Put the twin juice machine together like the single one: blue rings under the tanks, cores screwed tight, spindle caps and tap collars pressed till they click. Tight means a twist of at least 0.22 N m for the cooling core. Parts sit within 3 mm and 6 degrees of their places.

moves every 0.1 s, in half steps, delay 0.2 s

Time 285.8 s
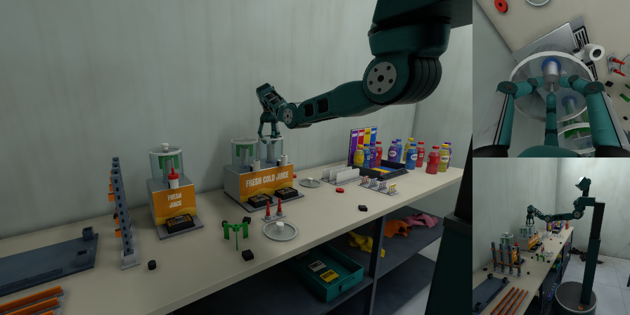C514 R542548520500600500461500408030t500477653i520512652m479512653e557515447

R501520502500510500500
R499518498500558500500
R499516498497588500500t500499499
R498514501497594500500
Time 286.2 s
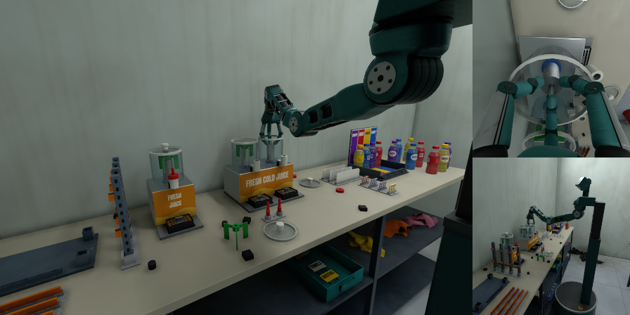C514 R542549520500600501496501400029t500477653i520512653m480512652e560521446

R500514503499586498500
R501508502500564497500t500501500
R500496500500516497500m499501501
R500488500499468498500
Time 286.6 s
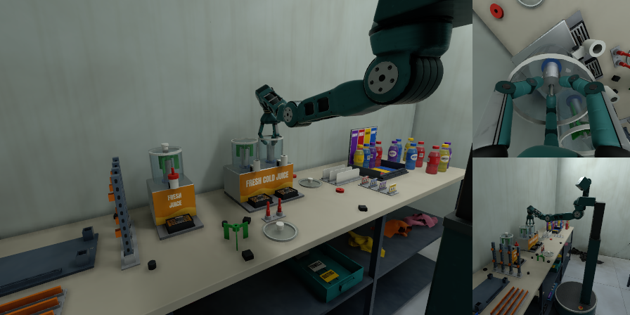C514 R542550520499600500437500422030t500476652i521512653m480511652e555510447

R500490500497430500500
R502496499500408500500m501500500
R503500498500400500500m501500499
R503506500500420500500
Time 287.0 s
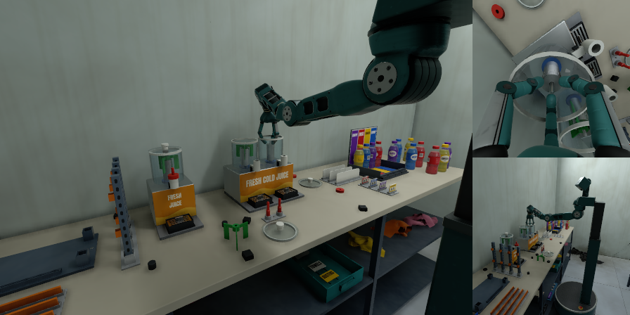C514 R542548520500600499451499413030t500477652i520512653m479512653e556513447

R501516502500476500500
R500520500500532500500
R499514498500572500500
R497514500499592498500
